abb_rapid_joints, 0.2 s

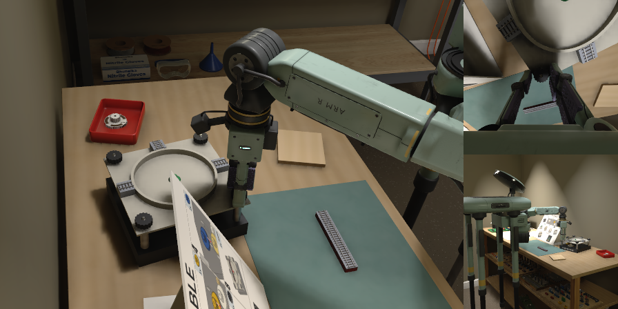R joints -66 111 77 110 66 94 -28, 659 50 106, 0 0 -100, -33 -95 0, 33. Torso joints 579. Base. Camera 880 662 703, -24 -74 -63, -96 25 7
MoveAbsJ [-66.0,110.5,77.2,110.2,66.3,94.3,-28.5], vmax, fine, tool0;
g_MoveTo 32.8;
Set_torso [578.9];
Set_base [0.0,0.0,0.0];

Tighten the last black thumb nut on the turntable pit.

MoveAbsJ [-66.2,111.1,77.6,110.2,65.8,93.7,-56.1], vmax, fine, tool0;
Set_base [0.0,-0.2,0.0];
